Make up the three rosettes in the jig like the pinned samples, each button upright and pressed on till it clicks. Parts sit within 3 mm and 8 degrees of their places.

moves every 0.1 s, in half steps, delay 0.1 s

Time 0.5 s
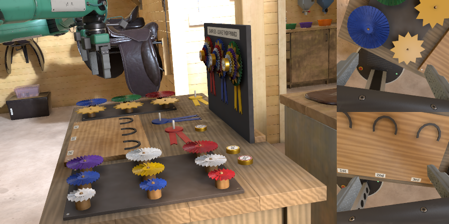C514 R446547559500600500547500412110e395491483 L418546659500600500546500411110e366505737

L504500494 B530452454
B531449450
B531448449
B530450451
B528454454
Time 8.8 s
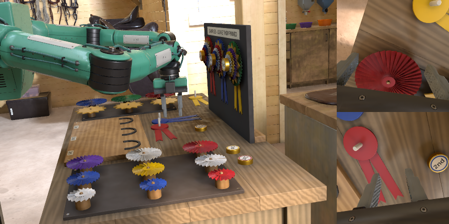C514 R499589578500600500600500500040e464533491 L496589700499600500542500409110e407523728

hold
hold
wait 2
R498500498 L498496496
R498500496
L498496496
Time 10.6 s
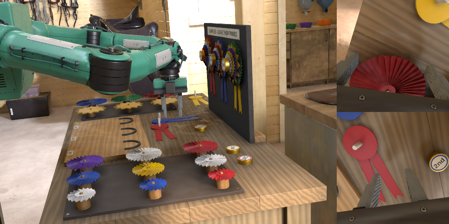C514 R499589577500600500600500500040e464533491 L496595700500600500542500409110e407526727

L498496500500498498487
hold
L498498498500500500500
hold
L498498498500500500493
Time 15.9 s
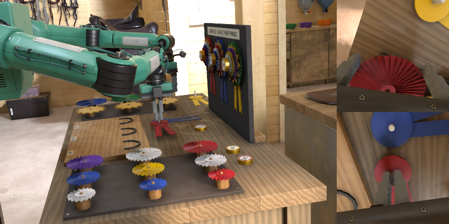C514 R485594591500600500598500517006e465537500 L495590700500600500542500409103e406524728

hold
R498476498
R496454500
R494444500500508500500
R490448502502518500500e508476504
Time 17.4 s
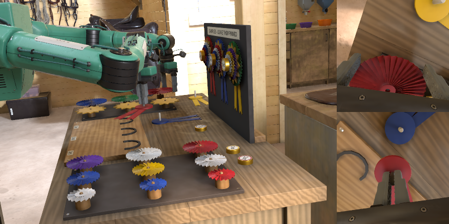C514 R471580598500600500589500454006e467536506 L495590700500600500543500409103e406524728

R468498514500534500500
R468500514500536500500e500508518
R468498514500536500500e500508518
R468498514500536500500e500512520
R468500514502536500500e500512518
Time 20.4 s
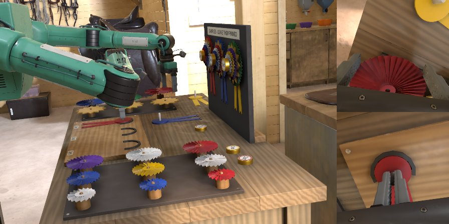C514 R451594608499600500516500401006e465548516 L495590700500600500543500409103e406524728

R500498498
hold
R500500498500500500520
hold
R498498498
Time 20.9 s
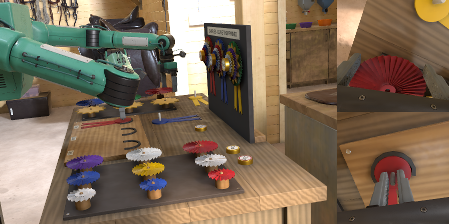C514 R451594608499600500516500401026e465548516 L495590700500600500543500409103e406524728

hold
R498494498 L498494496
R498470498e508480502 L494478490
R500448492 L490462476
R507448462500504498500 L481466450
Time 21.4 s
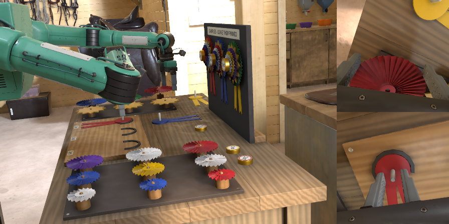C514 R451588608500600500516500401026e466544516 L495586698500600500542500409103e406523729

R515464426500506500500 L471480424
R521482404502506500500 L463490405
R524494398500506500540 L462494399
R524498398500506500540 L462498399e520502484
R524498398500506500540 L461498401e526500480
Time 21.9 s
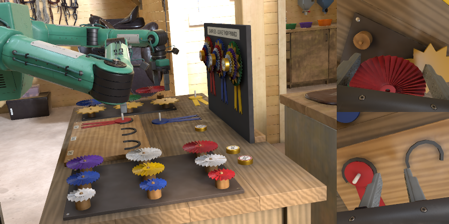C514 R457583586500600500511500401047e463541497 L487584676500600500543500409103e408523728

R524498396498506500540 L460498399
R524500396498506500526e455476403 L460498399
R524500398500506500500 L462498399
R526498398500508500500 L461500401
R524498398500508500500 L459500401
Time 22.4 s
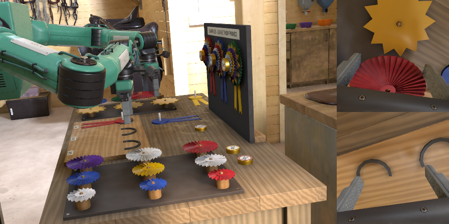C514 R465583555500600500504500400103e448534463 L475584645500600500543500410103e418525719

R524498398500506500500 L461498401
R524498398498506500500 L461498403
R524498400498506500500 L463500407
R524498400500506500500 L467502417
R524498400500506500500 L471506432
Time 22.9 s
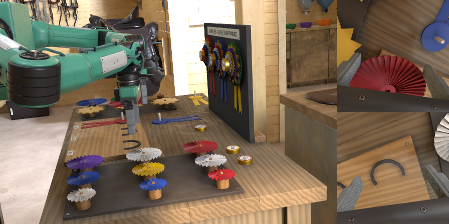C514 R472583527500600500498500400103e429527444 L466584619500600500543500410103e429528705

R521498402498506500500 L481518456
R521500406498506500500 L488526480
R519504418500506498500 L494518496
R515510432500506498500
R509520458
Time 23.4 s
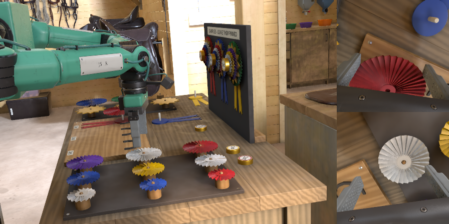C514 R478585502500600501492501400103e415521434 L463588613500600500543500410103e431531701

R502528482
R500518496498500500500
R498504502
hold
hold
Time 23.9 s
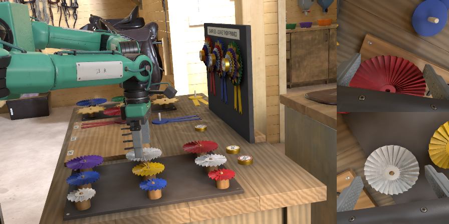C514 R479589500500600500492500400103e414521434 L463588613500600500543500409103e431531701

L498498500
hold
R498496504 L498500502
R498496506 L498500504
hold
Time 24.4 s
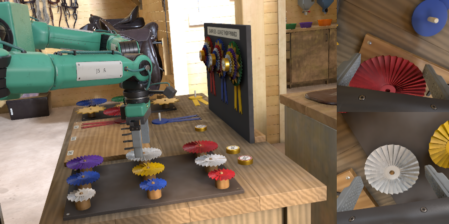C514 R479589500500600500492500400103e414521434 L463589613500600500542500409103e431531701

hold
hold
R500504500e506498502 L498500502
R500512500e508500504 L498502502
R500514500e508502504 L498504502
R498514502 L498506502
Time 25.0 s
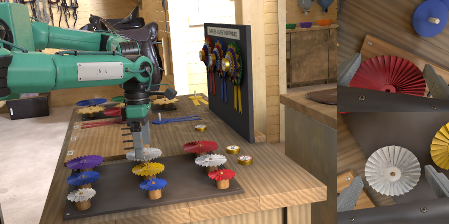C514 R479591500500600500492500400103e415521434 L463589613500600500542500409103e431531701

R498508502 L498508502
R498506500 L498508500
L496512500
L498518502
L498522502
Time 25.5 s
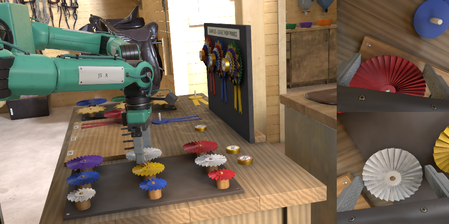C514 R479593500500600500492500400103e415522434 L463592613500600500542500409103e431533701

L498522502
L498516502
L498510502
L498506500
hold
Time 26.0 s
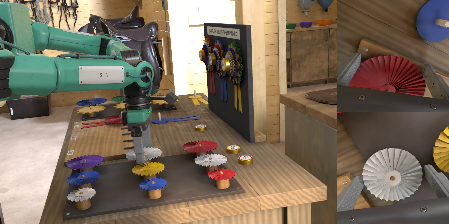C514 R479593500500600500492500400103e415522434 L463597613500600500542500409103e430535700

hold
R498498502500502500485 L498498502
hold
R498498502500500500500
hold
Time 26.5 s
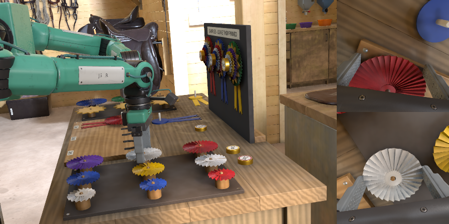C514 R479593500500600500491500400092e415522434 L463598613500600500542500409103e430536700

R498496502
R498492502500500500495
R498486502
R496480502
R496476502
R496482500
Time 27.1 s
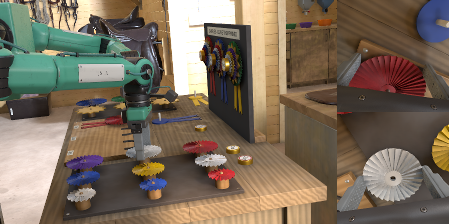C514 R479590500500600500491500400092e415521434 L463598613500600500542500409103e430536700

hold
R498498502
hold
L498498502500500500510
hold
hold
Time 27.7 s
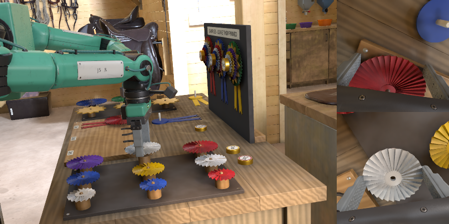C514 R479589500500600500491500400092e415521434 L463597613500600500542500409110e430536700

hold
L496494500
L496470500
L498444506500502500500
L498438530500506500500
L499446558500512500500
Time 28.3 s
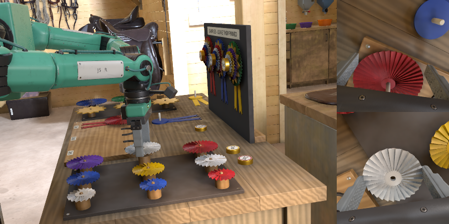C514 R479589500500600500491500400092e415521434 L463589614500600500541500409110e430530703

L501468586500516500500
L502488602500518500467
L502498606500518500500
L500500602500518500500
L501506590500516500500
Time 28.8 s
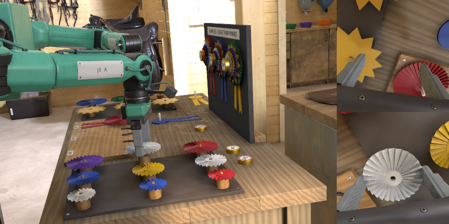C514 R479589500500600500491500400092e415521434 L464584639500600500526500404077e415525721

L501512574500512500500
L499524548502508500500
L500532522502506500500
L500522506
hold
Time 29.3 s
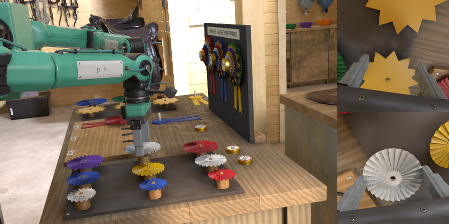C514 R479589500500600500491500400092e415521434 L464590653500600500517500401077e408527727

hold
hold
L496498502
hold
L496504500
L496510500
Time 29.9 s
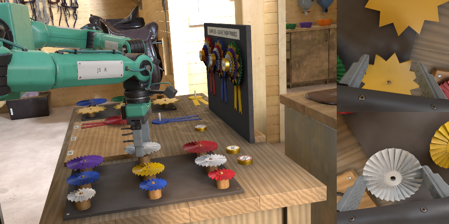C514 R479589500500600500491500400092e415521434 L464590653500600500517500401077e408527727

L496514500
L498514500
L498510500
L498504502
hold
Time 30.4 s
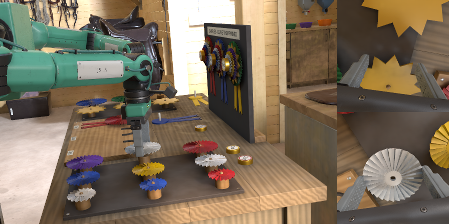C514 R479589500500600500491500400092e415521434 L464594653500600500517500401077e408528727

hold
L498498500500500500482
hold
hold
hold
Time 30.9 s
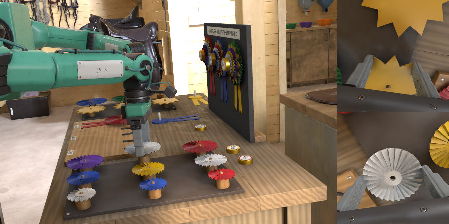C514 R479589500500600500491500400092e415521434 L464594653500600500517500401063e408528726

L498498502
L498494502500500500494
L498488502
L498480500
L498476500
Le502486502
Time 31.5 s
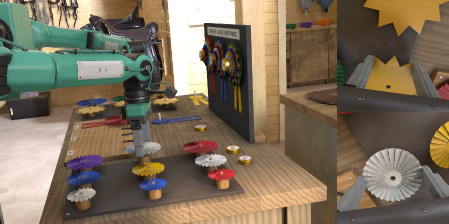C514 R479589500500600500491500400092e415521434 L464590653500600500517500401063e408527727

L496494502
hold
hold
L498482490
L498466476
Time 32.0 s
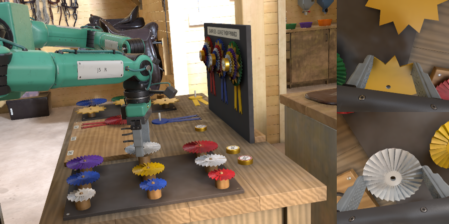C514 R479589500500600500491500400092e415520434 L464589653500600500517500401063e408525727

L497470450
L495484426
L497494410
L497498402
L495498402498500500500
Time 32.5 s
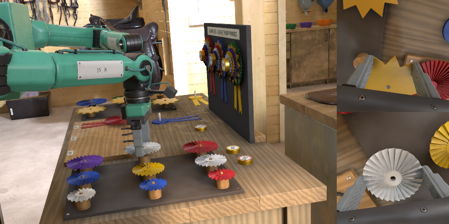C514 R479589500500600500491500400092e415520434 L464584634500600501517501401063e419525718

L493498408
L493502418
L495508432
L497516458
L498524480
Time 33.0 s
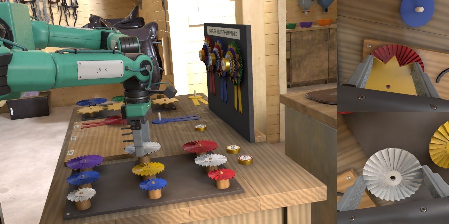C514 R479589500500600500491500400092e415520434 L463585611500600500517500401063e432528700

L498516494
L496504500
hold
L498498502
hold
hold
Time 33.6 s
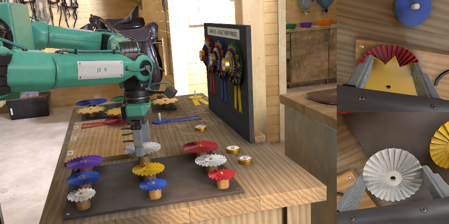C514 R479589500500600500491500400092e415520434 L463588609500600500517500401063e433530698

hold
L498498504
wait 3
L496498500
L496500498
L496504500
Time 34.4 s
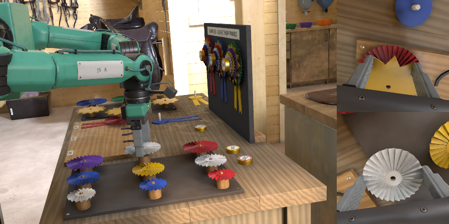C514 R479589500500600500491500400092e415520434 L463588610500600500517500401063e433530698

L496506502
L498506502
L498508500
L498516500
L498522502
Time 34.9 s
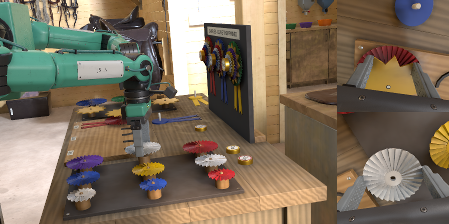C514 R479589500500600500491500400092e415520434 L463591609500600500517500401063e433532698

L498522502
L498516502
hold
hold
hold
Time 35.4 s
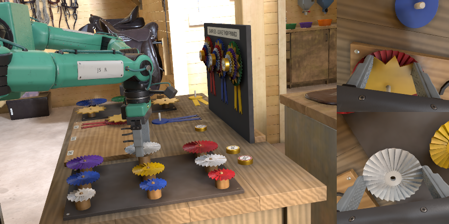C514 R479589500500600500491500400092e415520434 L463595609500600500517500401063e433534698

L498498502500500498510
hold
hold
hold
R498488506 L496484502
R494470516 L496458502
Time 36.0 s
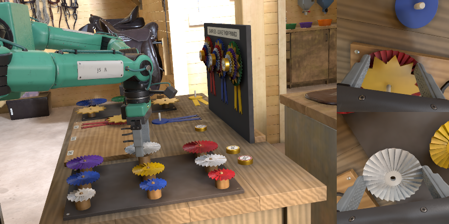C514 R479589500500600500491500400092e415520434 L463595609500600500517500401073e433533698

R489466538 L508444516500494500500
R481476564 L525452542500486502500
R477488586 L541468565500482500500
R475494596 L551486581500478500500
R472498600 L555496585500476500467
